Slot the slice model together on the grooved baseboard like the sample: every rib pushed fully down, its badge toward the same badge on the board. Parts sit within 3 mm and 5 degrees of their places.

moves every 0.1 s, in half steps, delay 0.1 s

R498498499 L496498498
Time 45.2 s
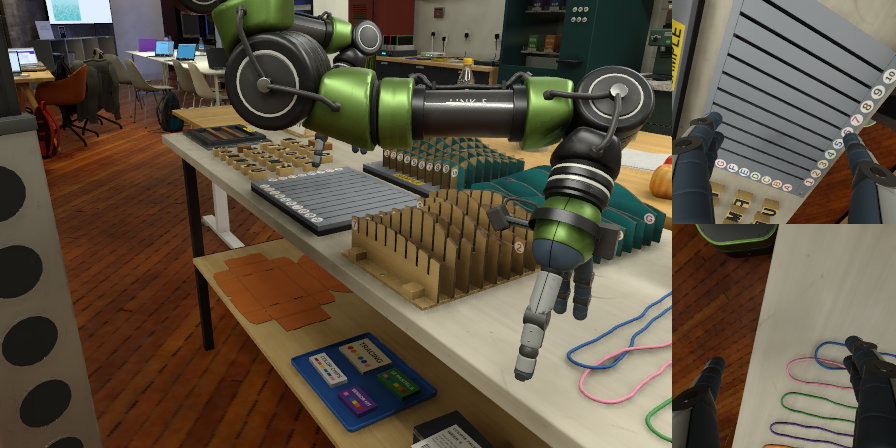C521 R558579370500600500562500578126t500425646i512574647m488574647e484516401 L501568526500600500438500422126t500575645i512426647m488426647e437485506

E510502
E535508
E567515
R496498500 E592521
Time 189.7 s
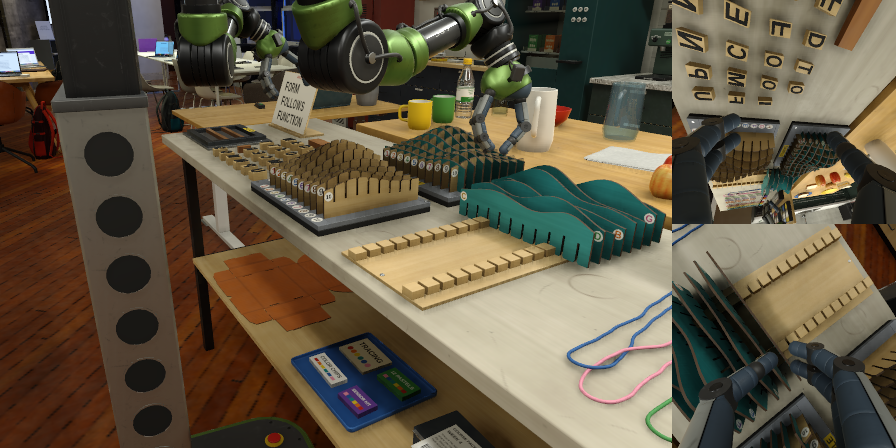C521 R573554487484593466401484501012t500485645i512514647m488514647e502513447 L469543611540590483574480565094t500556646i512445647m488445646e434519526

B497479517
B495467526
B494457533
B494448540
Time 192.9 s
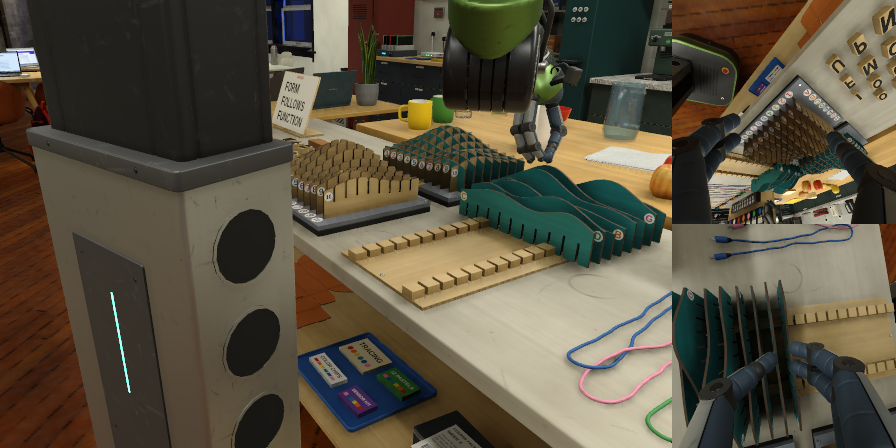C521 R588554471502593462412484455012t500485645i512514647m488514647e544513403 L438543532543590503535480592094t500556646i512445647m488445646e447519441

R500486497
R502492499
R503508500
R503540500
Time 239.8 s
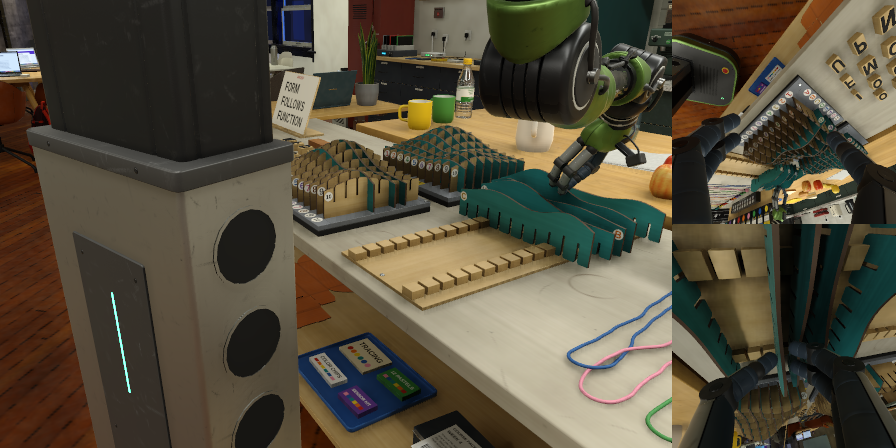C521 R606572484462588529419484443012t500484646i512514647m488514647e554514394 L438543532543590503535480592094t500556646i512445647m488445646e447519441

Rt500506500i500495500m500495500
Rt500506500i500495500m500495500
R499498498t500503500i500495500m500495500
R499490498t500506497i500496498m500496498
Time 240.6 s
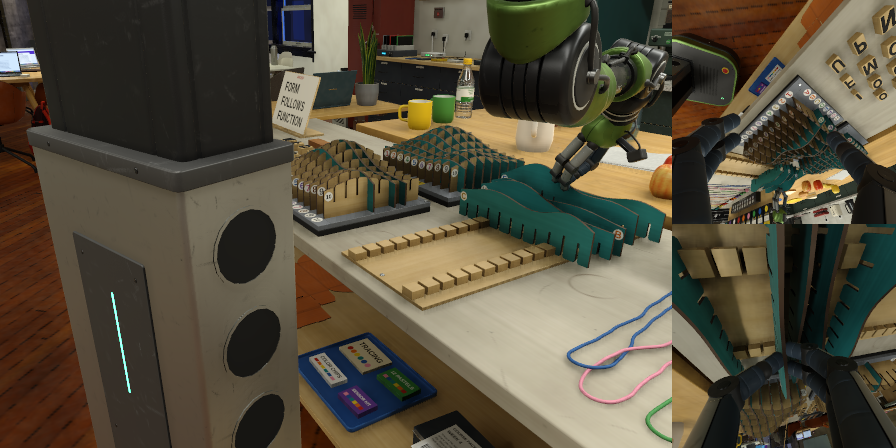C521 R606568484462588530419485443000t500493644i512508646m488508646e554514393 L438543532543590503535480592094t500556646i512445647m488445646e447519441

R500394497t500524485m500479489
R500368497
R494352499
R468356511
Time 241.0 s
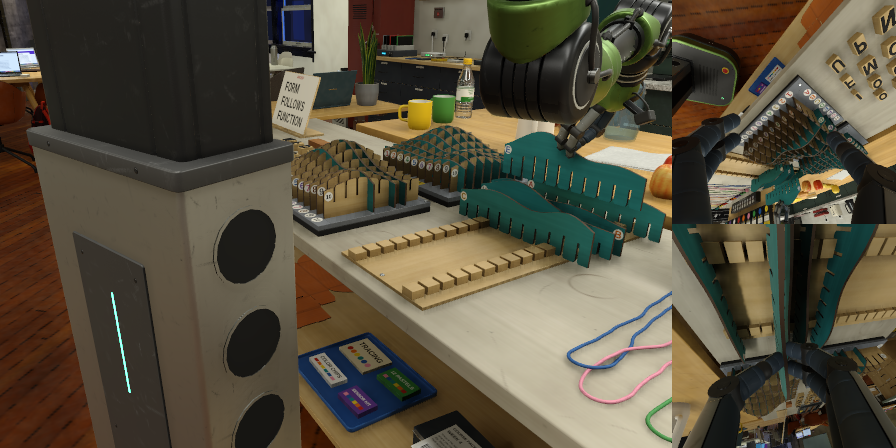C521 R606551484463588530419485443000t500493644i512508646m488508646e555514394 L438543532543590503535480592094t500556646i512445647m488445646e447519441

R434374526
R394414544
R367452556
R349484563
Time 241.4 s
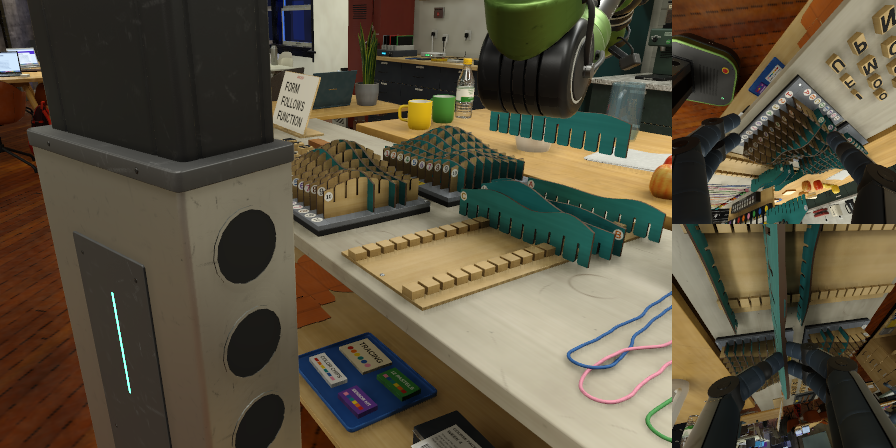C521 R595532489463588530419485443000t500493644i512508646m488508646e554513397 L438542532543590503535480592094t500556646i512445647m488445646e447519441

R343502565
R343510565
R345512564
R345512564
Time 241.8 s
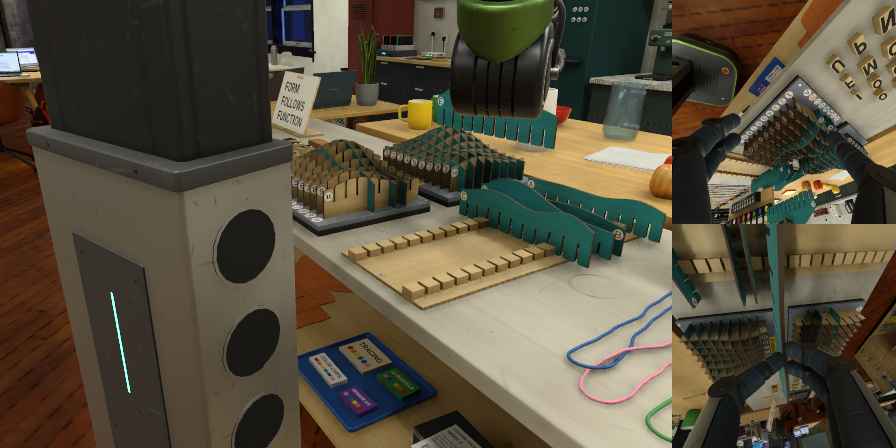C521 R567533501463588529419485443000t500493644i512508646m488508646e544514400 L438543532543590503535480592094t500556646i512445647m488445646e447519441

R345512564
R343512565
R345512564
R345512564
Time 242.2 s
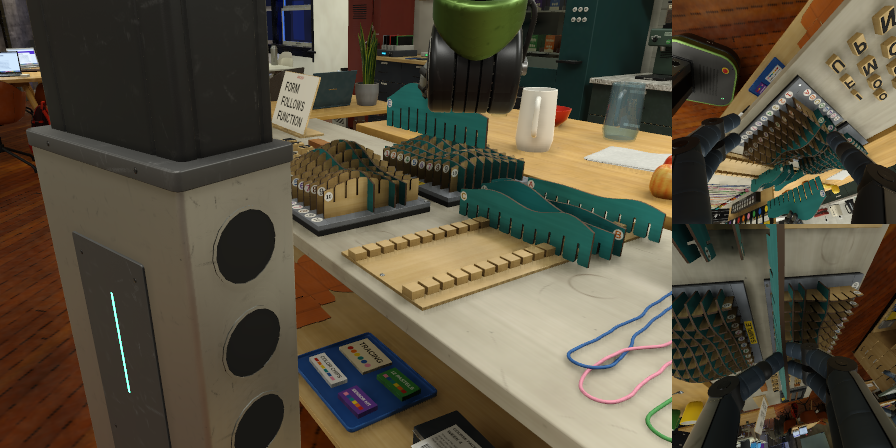C521 R541535512463588529419485443000t500493644i512508646m488508646e537512405 L438543532543590503535480592094t500556646i512445647m488445646e447519441

R348512561
R358510558
R375508549
R397506541t500523486i500479488m500478488
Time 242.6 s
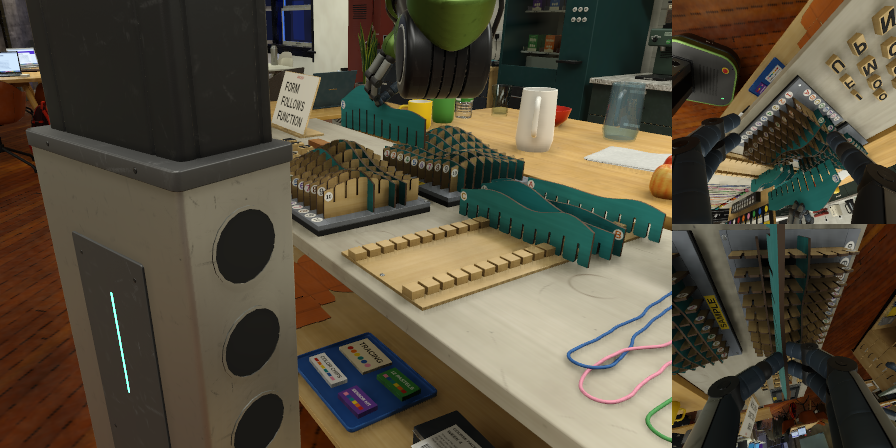C521 R519537521463588529419485443000t500493644i512508646m488508646e531510411 L437543532543590503535480592094t500556646i512445647m488445646e447519441

R417508532
R445516522
R468526511
R487528503
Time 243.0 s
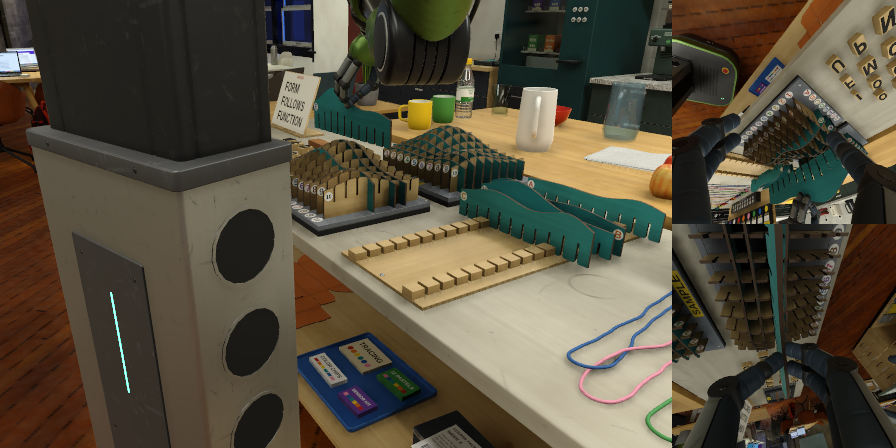C521 R506539527463588529419485443000t500493644i512507646m488508646e526507417 L437543532543590503535480592094t500556646i512445647m488445646e447519441

R494522499
R499514496
hold
hold
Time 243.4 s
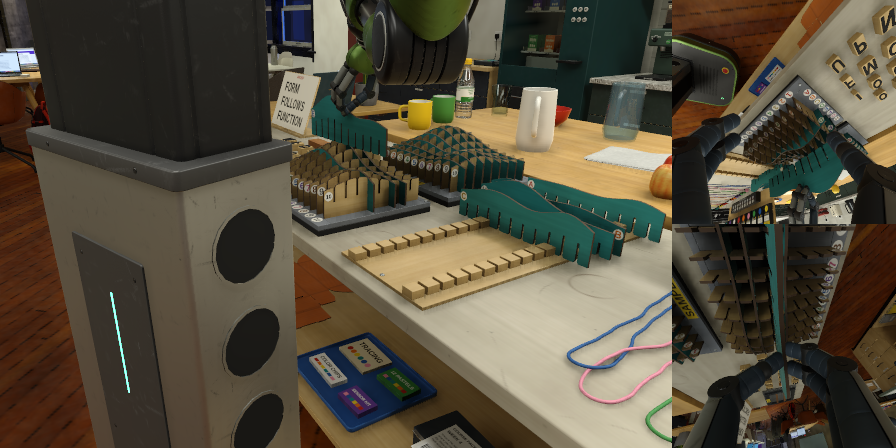C521 R505543528462588530419484443000t500493644i512507646m488508646e525506417 L438543532543590503535480592094t500556646i512445647m488445646e447519441

R500498497
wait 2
R502502499501502502500
R503508497
R503516497503502500500
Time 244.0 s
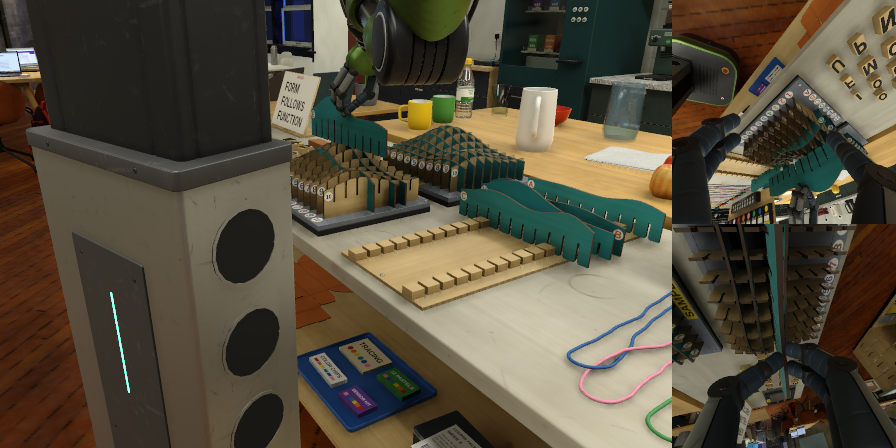C521 R505544528462588530419484443000t500493644i512507646m488508646e525507417 L438543532543590503535480592094t500556646i512445647m488445646e447519441

R503524497
R500532497
R500538497501500502500
R500544497
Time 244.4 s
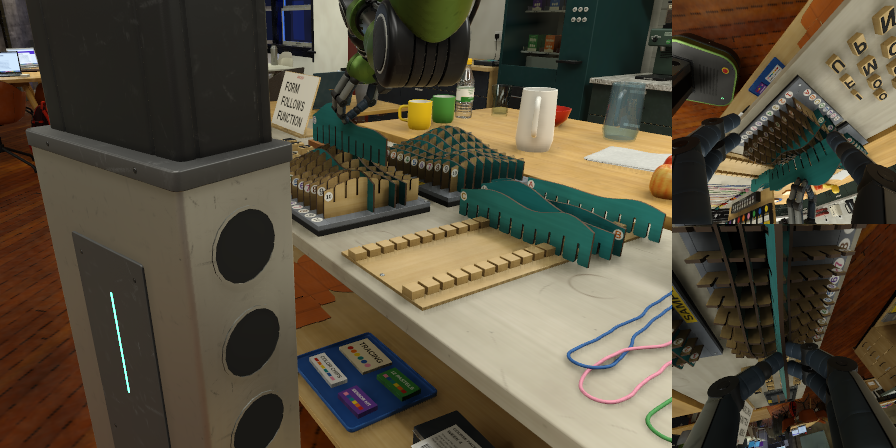C521 R505548528462587531419485444000t500493644i512507646m488508646e525507416 L438543532543590503535480592094t500556646i512445647m488445646e447519441

R500544497
R500544497
R502542496
R502534496
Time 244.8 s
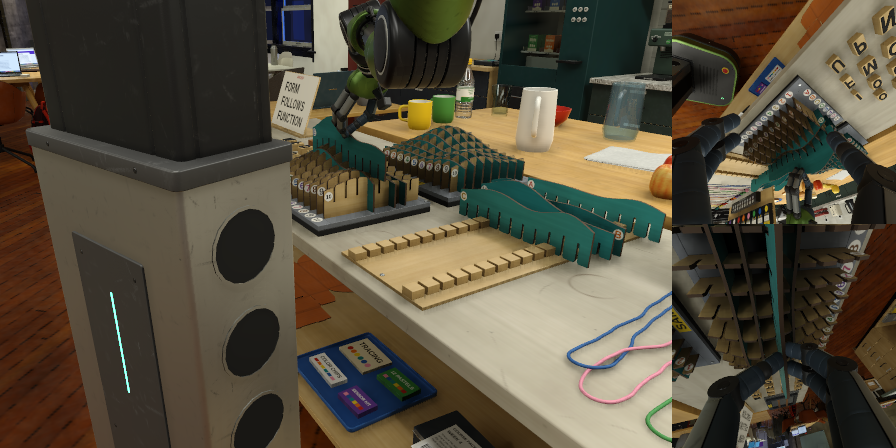C521 R505555528462587531419484444000t500493644i512507646m488508646e525507415 L438543532543590503535480592094t500556646i512445647m488445646e447519441

R501524494
R500512497
hold
hold
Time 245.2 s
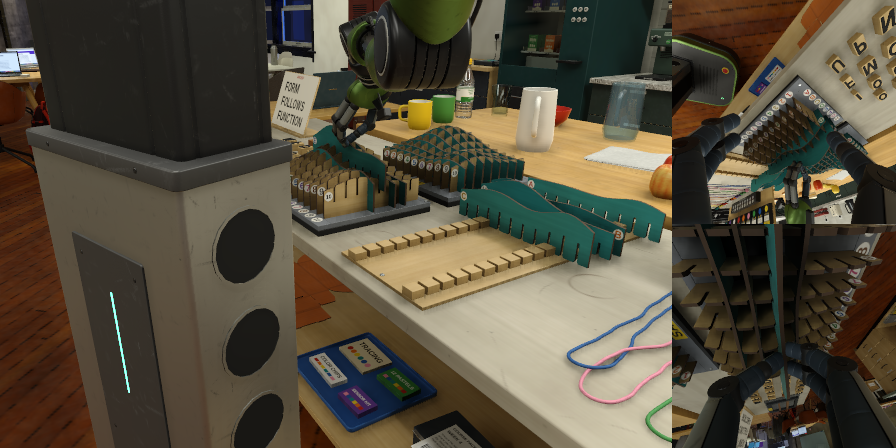C521 R506560528462587531419484444000t500493644i512507646m488508646e526508415 L438543532543590503535480592094t500556646i512445647m488445646e447519441

hold
R500508497
R499518496
R499528496
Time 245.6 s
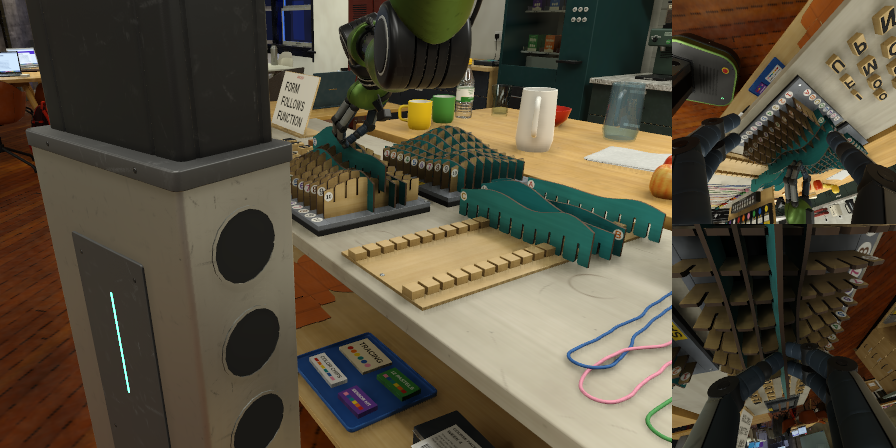C521 R506561528462587531419484444000t500493644i512507646m488508646e526508415 L438543532543590503535480592094t500556646i512445647m488445646e447519441

R499530496t500518491i500484492m500483491
R500522497t500506498i500494498m500494498
Rt500499500i500501500m500501500
Rt500498500i500502500m500502500
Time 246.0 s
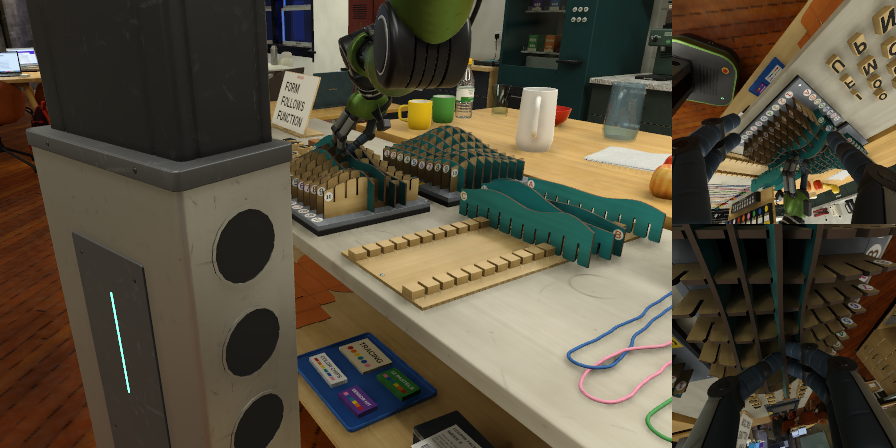C521 R505565528462587531419484444000t500492645i512508646m488508646e525507415 L438543532543590503535480592094t500556646i512445647m488445646e447519441

Rt500497499i500503499m500503499
Rt500497499i500503499m500503499
Rm500503500
Rt500497501i500502501
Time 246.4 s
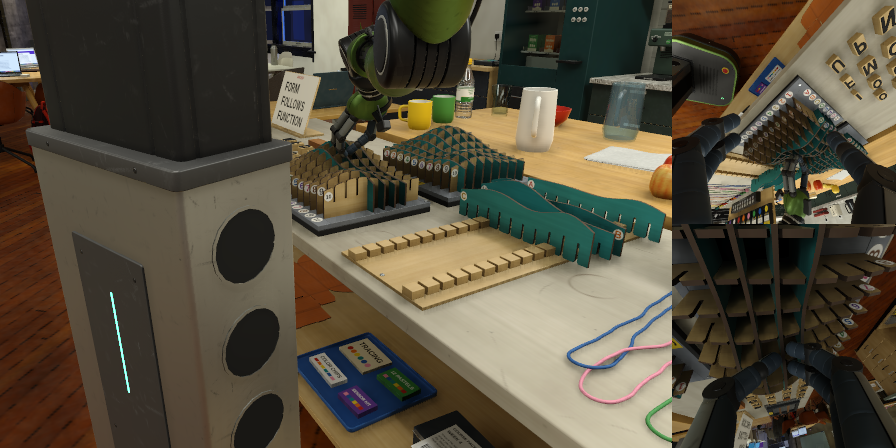C521 R505565528462587531419484444006t500488644i512511645m488511646e525507415 L438543532543590503535480592094t500556646i512445647m488445646e447519441

Ri500502501m500502501
Rt500498501
hold
Rt500499500
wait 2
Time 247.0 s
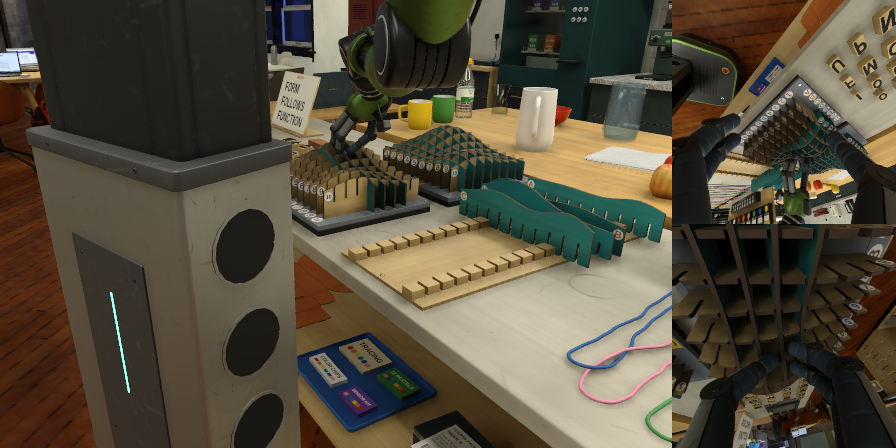C521 R505565528462587531419484444011t500485645i512513646m488513646e525507415 L438543532543590503535480592094t500556646i512445647m488445646e447519441

hold
R494494492
R485490489
R480492485
R483498486
R488502489
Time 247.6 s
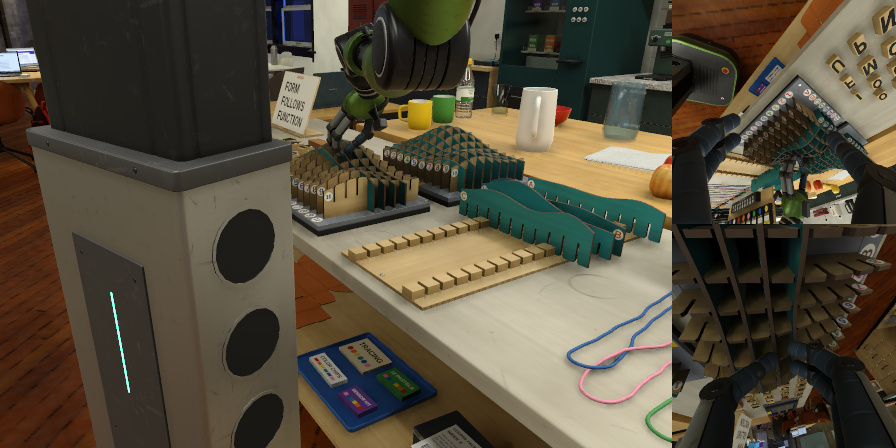C521 R503565526462587531419484444011t500485645i512513646m488513646e525508414 L438543532543590503535480592094t500556646i512445647m488445646e447519441

R495504494
hold
hold
R497494497
R499480496
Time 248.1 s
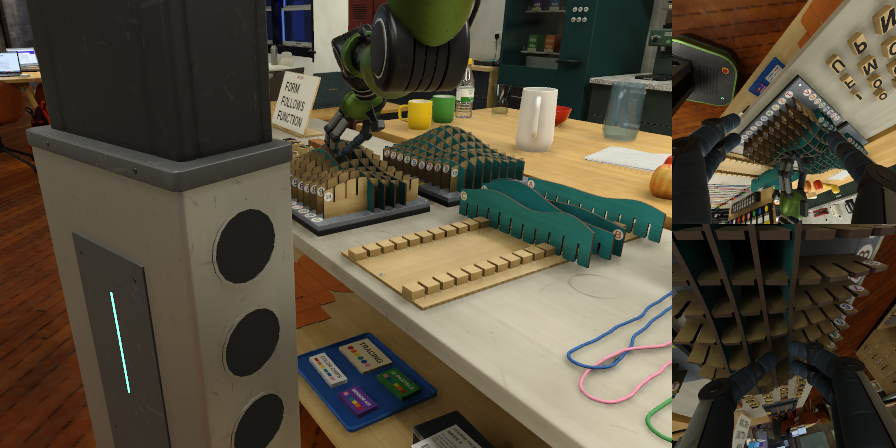C521 R502565526462587531419485444012t500484645i512513646m488513646e525508414 L438543532543590503535480592094t500556646i512445647m488445646e447519441

R503454495
R515430493499500498500t500502500
R551426484495500497500
R589438473491500495500
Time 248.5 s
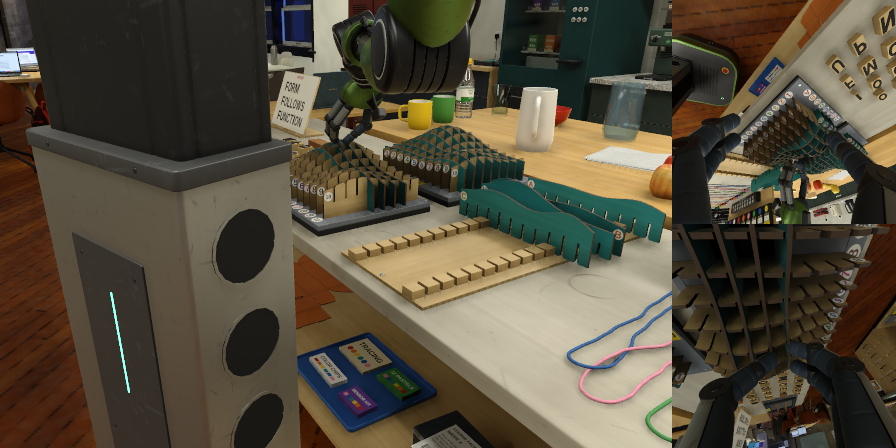C521 R503558526462587531419485444011t500485646i512513646m488513646e525509413 L437543532543590503535480592094t500556646i512445647m488445646e447519441

R624464465486500493500
R645486458485500491500t500499500
R653504456484500490500
R656512456484500490500
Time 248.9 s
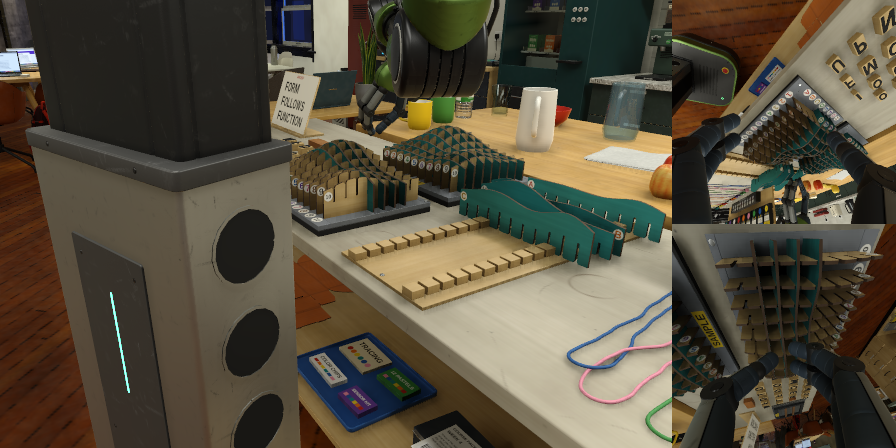C521 R526552519466591524418484445011t500485646i512513646m488513646e532510411 L438543532543590503535480592094t500556646i512445647m488445646e447519441

R655518455483500488500
R655518455484500490500
R655518452484500490500
R655518452484500490500
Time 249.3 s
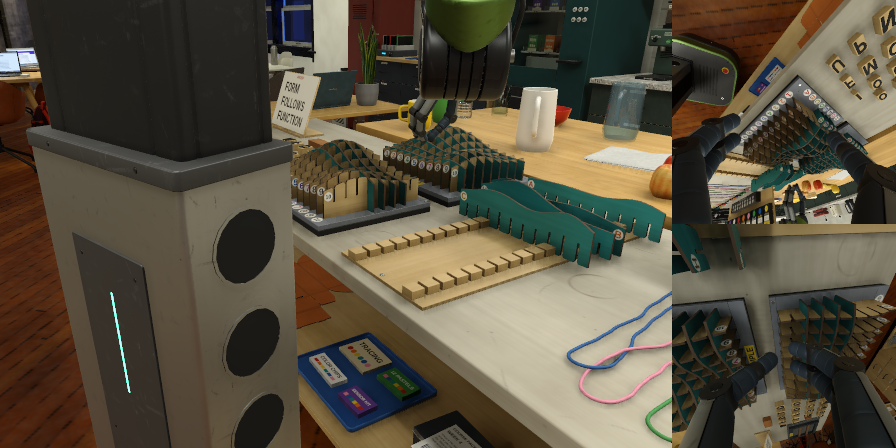C521 R549555513471594516417484446012t500485646i512513646m488513646e537510410 L438543532543590503535480592094t500556646i512445647m488445646e447519441

R655516452484498490500
R655514452484498490500
R656514454484500490500
R655512452484500490500
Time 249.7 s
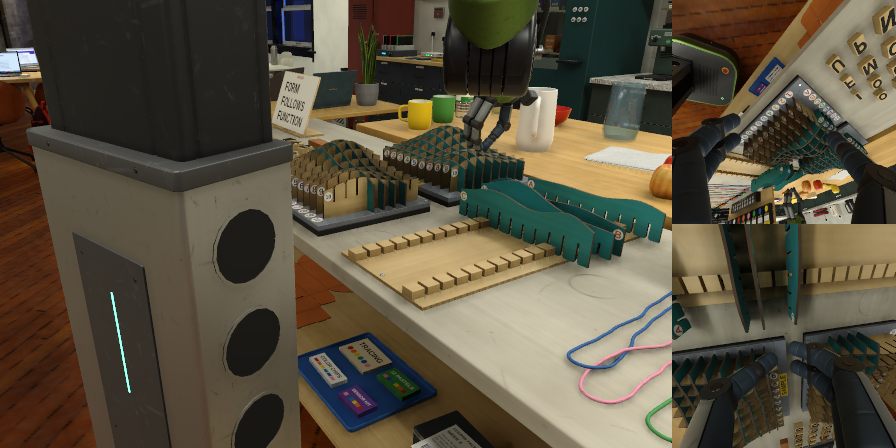C521 R575558506476597507417483447012t500485646i512513646m488513646e545509411 L438543532543590503535480592094t500556646i512445647m488445646e447519441

R655512452483500488500
R655512452483500488500
R655516452484500490500
R652520452484500490500
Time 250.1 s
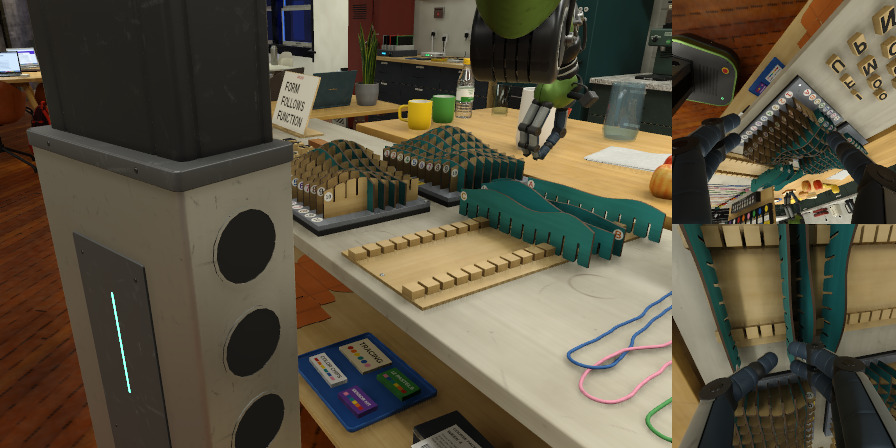C521 R600560498481598497416482449012t500485646i512513646m488513646e554506414 L438543532543590503535480592094t500556646i512445647m488445646e447519441

R638532456487500490500
R617544463488500492500
R581554472492500494500
R547554482
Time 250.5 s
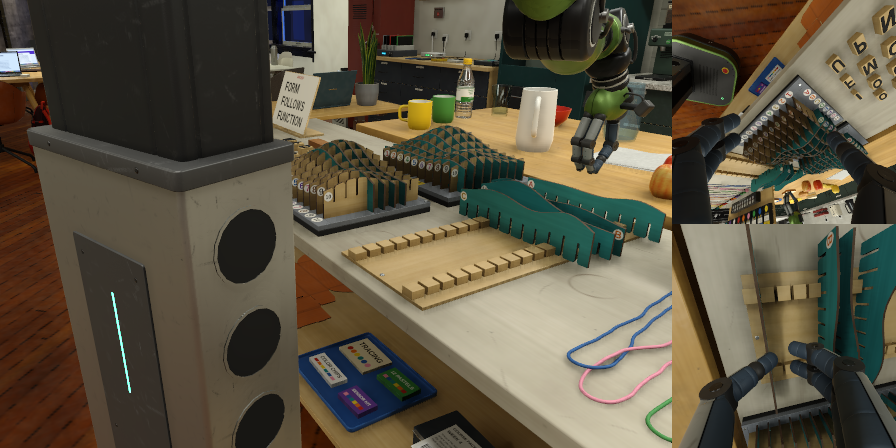C521 R623566491485598489415482451012t500485646i512513646m488513646e565499418 L438543532543590503535480592094t500556646i512445647m488445646e447519441

R521544491
R506532495
hold
hold
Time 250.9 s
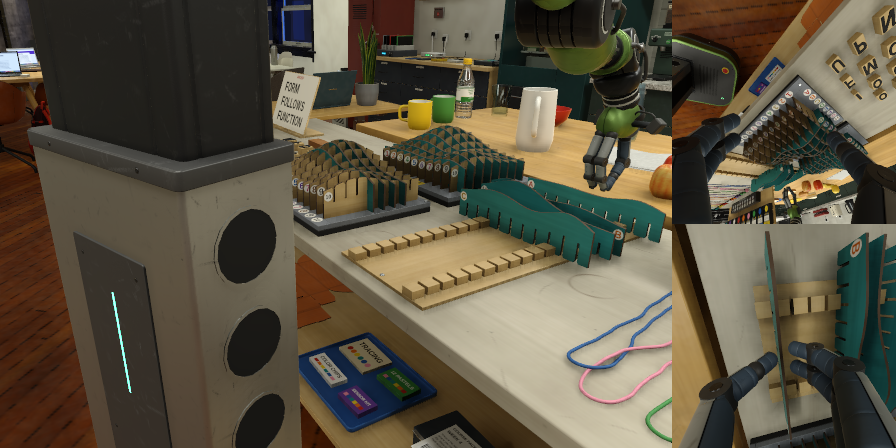C521 R627573490486598488415482451012t500485646i512513646m488513646e569496420 L438543532543590503535480592094t500556646i512445647m488445646e447519441

hold
hold
R499510498
R497520497499500498500
R497526497
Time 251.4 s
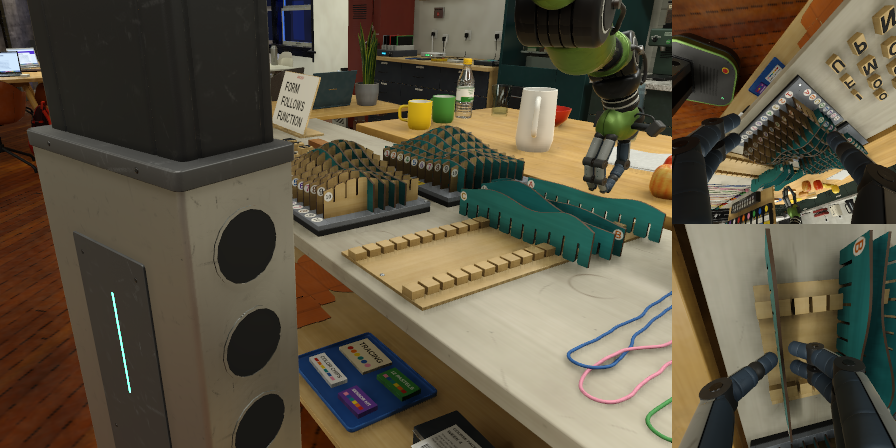C521 R627575490487598488415483451012t500485646i512513646m488513646e570495420 L438543532543590503535480592094t500556646i512445647m488445646e447519441

R497526497
R499520498
R499514498t500505500i500497500m500496500
Rt500506500i500496500m500495500
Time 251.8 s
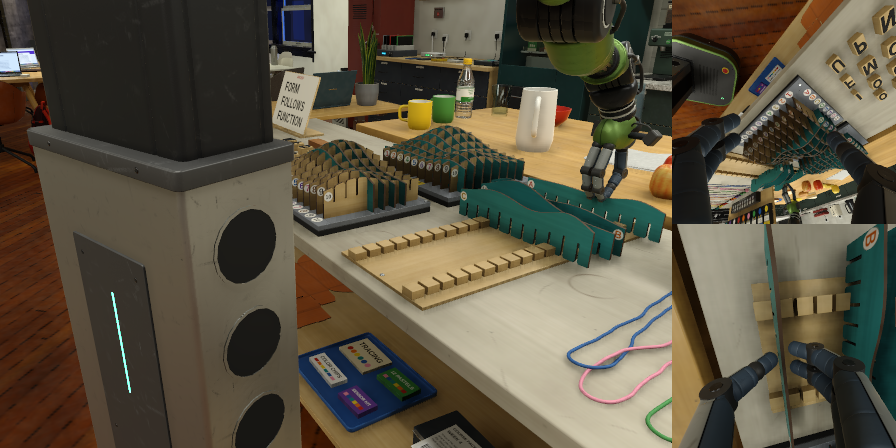C521 R627579490487598487415483451012t500485646i512513646m488513646e570494422 L438543532543590503535480592094t500556646i512445647m488445646e447519441

Rm500495500
R500498497t500506500i500496500m500495500
R500496497t500505500i500496500m500495500
R500488497t500500499i500496500m500500499
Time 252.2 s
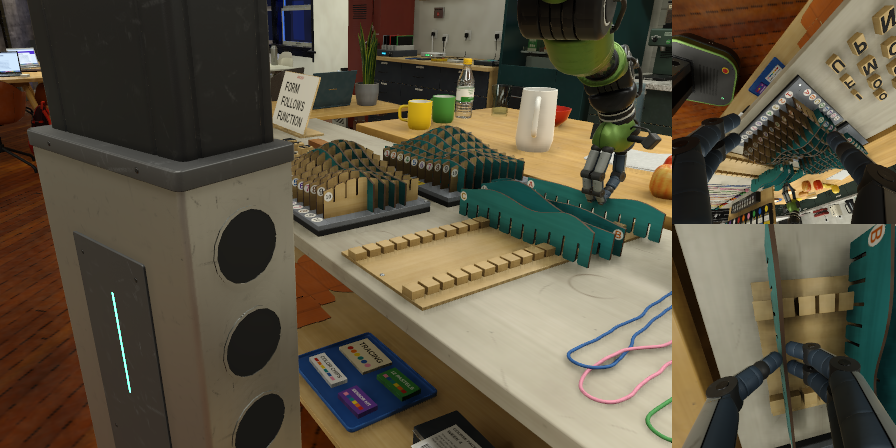C521 R627580490487598487415483451002t500490646i512510646m488509647e571494422 L438543532543590503535480592094t500556646i512445647m488445646e447519441

R499478496t500511495i500493497m500492496
R499460496t500521488i500486493m500484492
R500442497t500528482i500480489m500478489
R499418498t500526483
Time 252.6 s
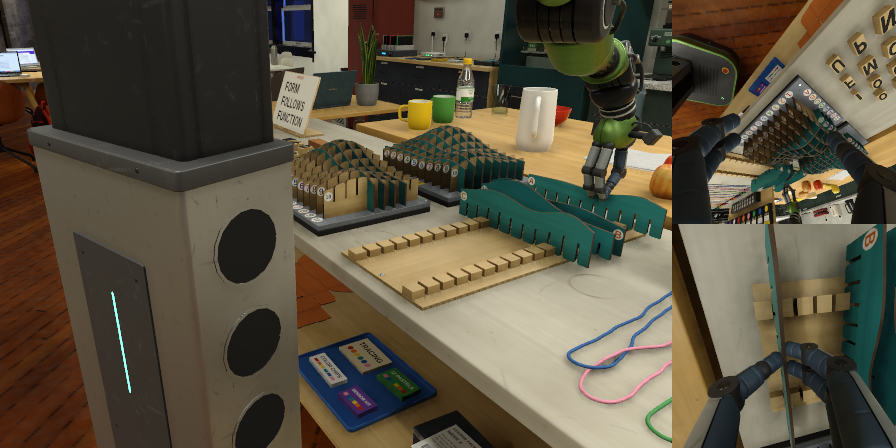C521 R627576490487598488415483451000t500492645i512508646m488508646e569496420 L438543532543590503535480592094t500556646i512445647m488445646e447519441

R499398498t500525484i500480489m500478489
R499372498t500525485
R496354498
R470352501
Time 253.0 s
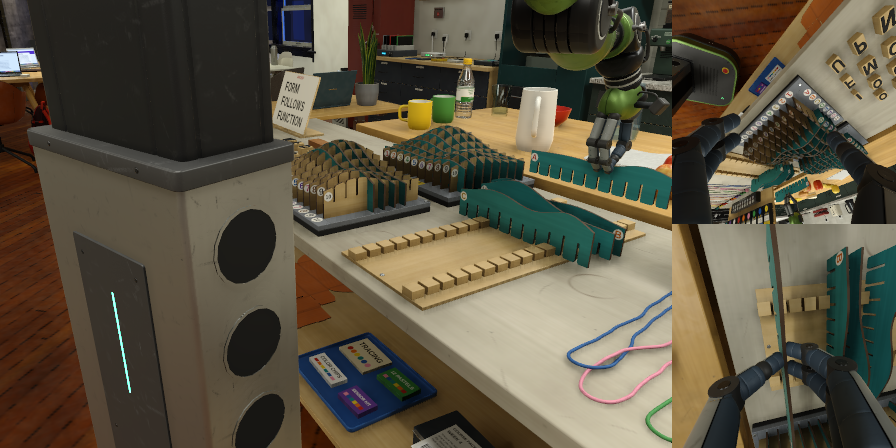C521 R627559490488598488415483451000t500493644i512508646m488508646e568498418 L438543532543590503535480592094t500556646i512445647m488445646e447519441

R437364505
R395396511
R365426516
R345452519
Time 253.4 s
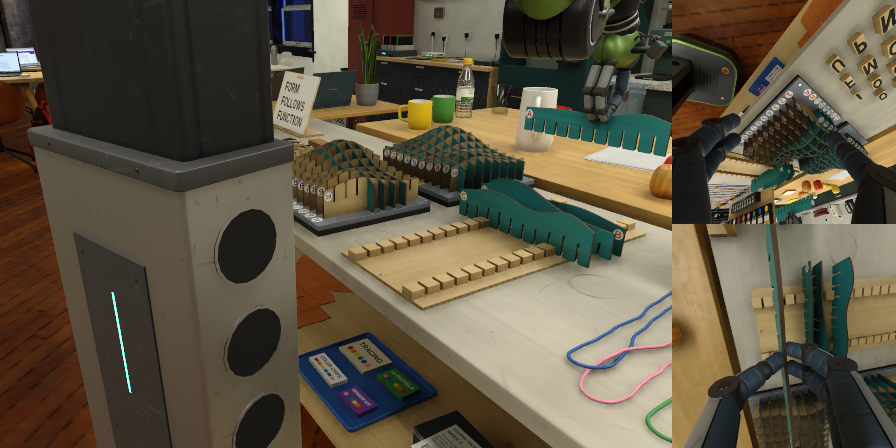C521 R616538492488599488415483451000t500493644i512508646m488508646e562501418 L438543532543590503535480592094t500556646i512445647m488445646e447519441

R338462520
R336468521
R335470520
R335474520
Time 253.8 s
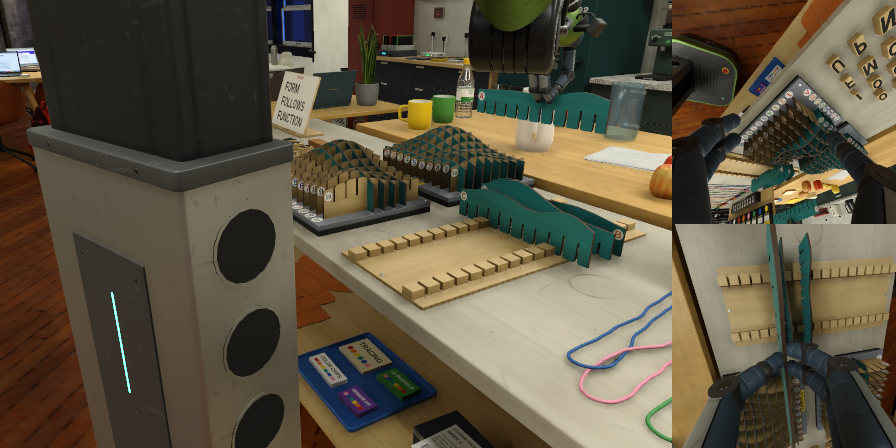C521 R593532495488599488415484451000t500493644i512508646m488508646e553503418 L437543532543590503535480592094t500556646i512445647m488445646e447519441

R336478519
R335486520
R335496520
R335508520501500502500
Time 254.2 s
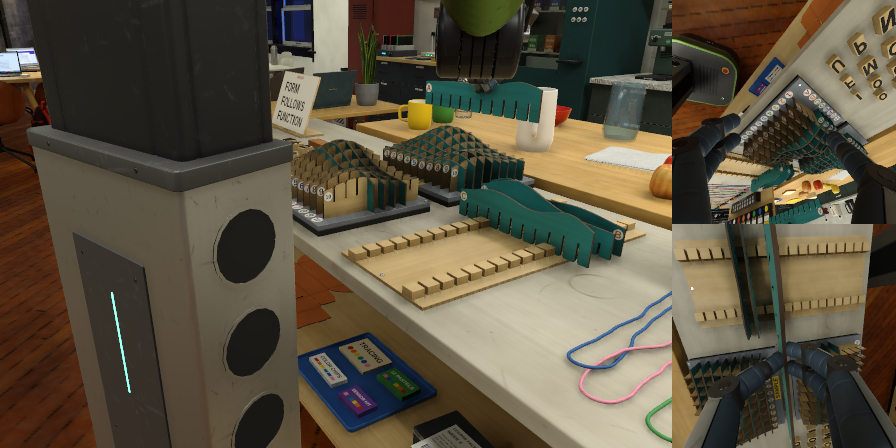C521 R566529499488598488415483451000t500493644i512508646m488508646e542505419 L438543532543590503535480592094t500556646i512445647m488445646e447519441

R336518519
R339528519
R339536519
R340540520t500524486i500479489
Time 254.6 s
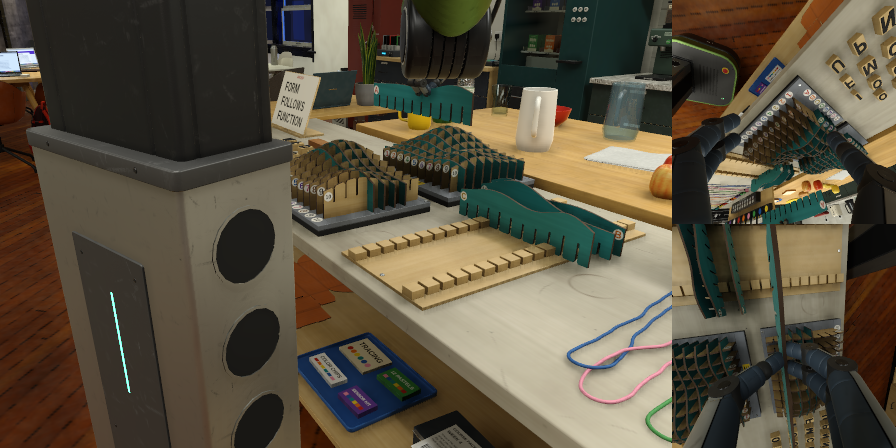C521 R539531502488599488415483451000t500493644i512508646m488508646e532505420 L437543532543590503535480592094t500556646i512445647m488445646e447519441

R340544520
R342546519
R343546518
R355550516
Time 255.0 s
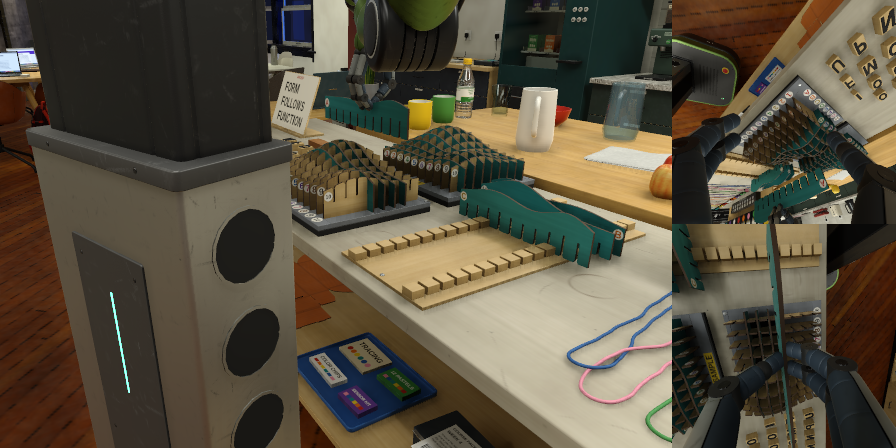C521 R513538506488598488415483451000t500493644i512508646m488508646e521502423 L438543532543590503535480592094t500556646i512445647m488445646e447519441

R371552513
R401558509
R431560505
R463558502
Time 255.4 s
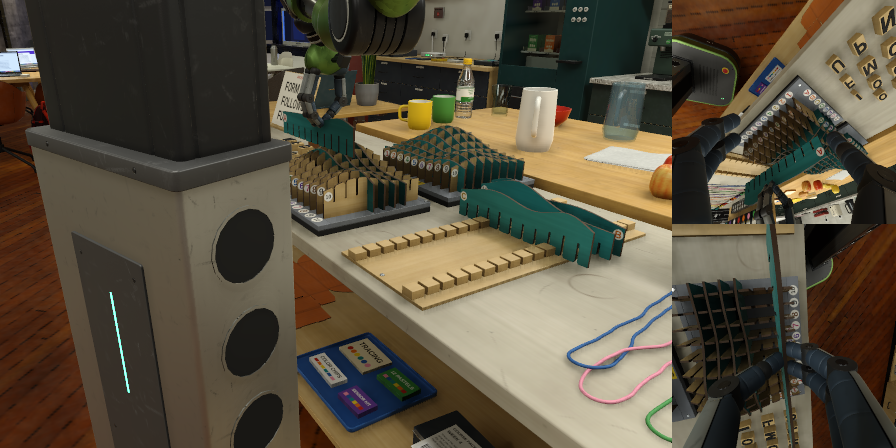C521 R490547509488598488415483451000t500493644i512508646m488508646e512498426 L437543532543590503535480592094t500556646i512445647m488445646e447519441

R483552498
R493538498
R497526497
hold
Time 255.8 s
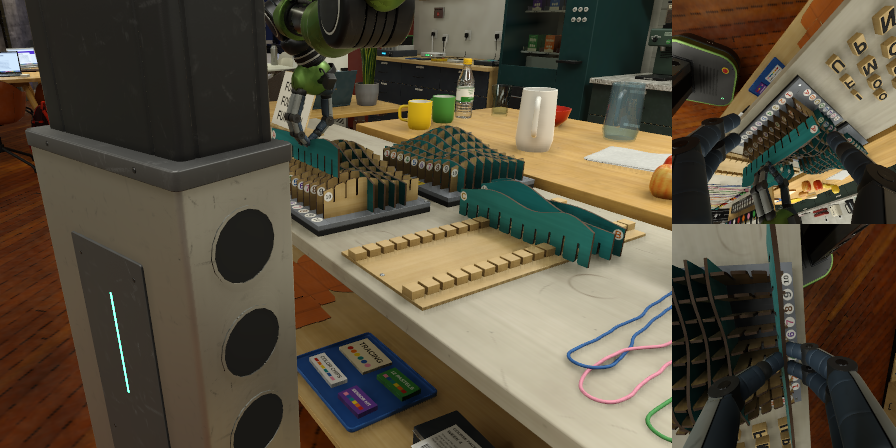C521 R486557510487598488415483451000t500493644i512508646m488508646e510496427 L438543532543590503535480592094t500556646i512445647m488445646e447519441

hold
R502500496
hold
hold
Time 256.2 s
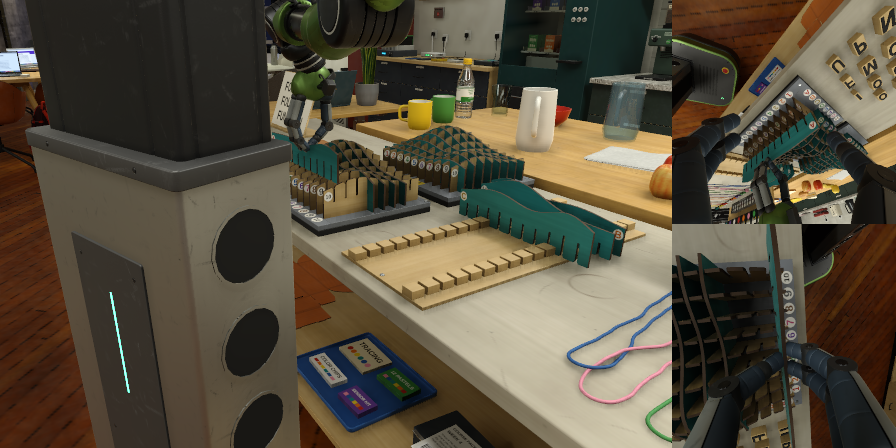C521 R485558510487598488415483451000t500493644i512508646m488508646e509496427 L437543532543590503535480592094t500556646i512445647m488445646e447519441

hold
R502502499502498499500
R502508499i500478488m500478488
R502518499
R502524499
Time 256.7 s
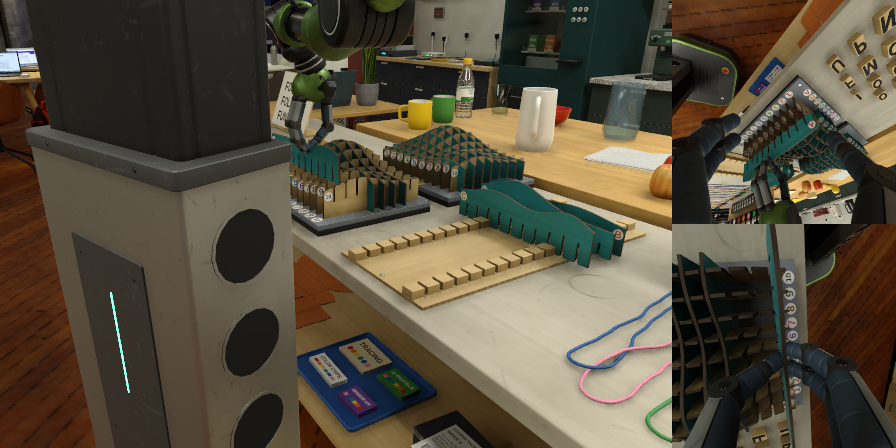C521 R486559510488599488415484450000t500493644i512508646m488508646e510496427 L438543532543590503535480592094t500556646i512445647m488445646e447519441

R500532497
R500538497
R500542497
R500540497
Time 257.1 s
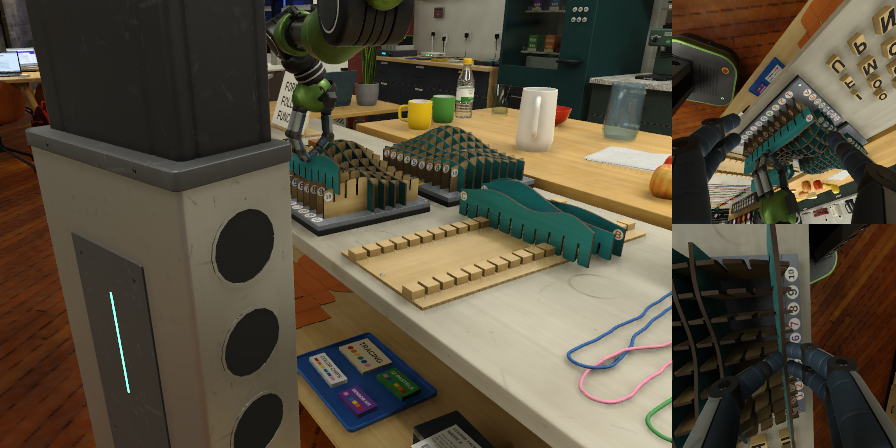C521 R486565510488599488415484450000t500493645i512508646m488508646e509496428 L438543532543590503535480592094t500556646i512445647m488445646e447519441

R500532497
R500522497
hold
Rt500523487
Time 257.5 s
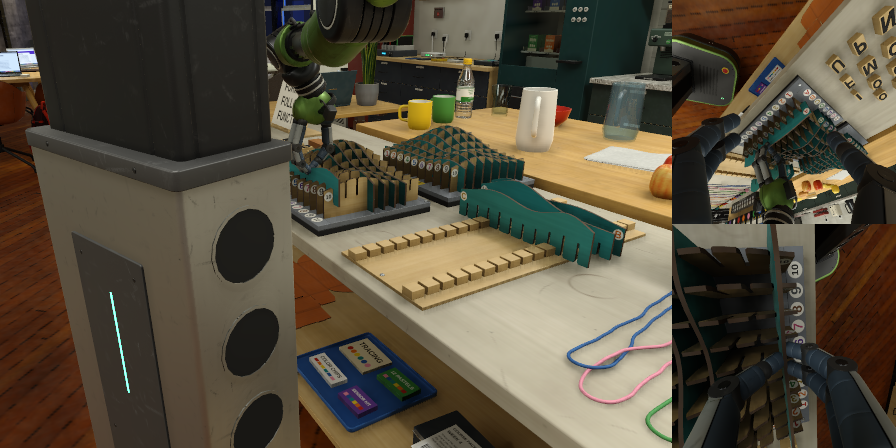C521 R486570510488599488415484450000t500493645i512508646m488508646e509495429 L438543532543590503535480592094t500556646i512445647m488445646e447519441

R500500497
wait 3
R500504497
R502508496t500518491i500483491m500483492
R502510496t500506497i500494497m500494497
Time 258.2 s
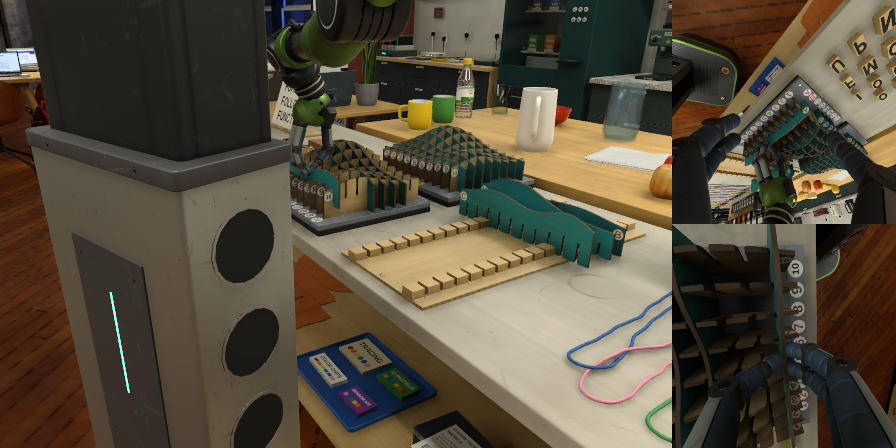C521 R486571510488599488415484450000t500493645i512508646m488508646e509494429 L438543532543590503535480592094t500556646i512445647m488445646e447519441

Rt500499500i500501500m500501500
Rt500498500i500502500m500502500
R500498497t500497500i500503500m500503500
Rt500497500i500504500m500504500
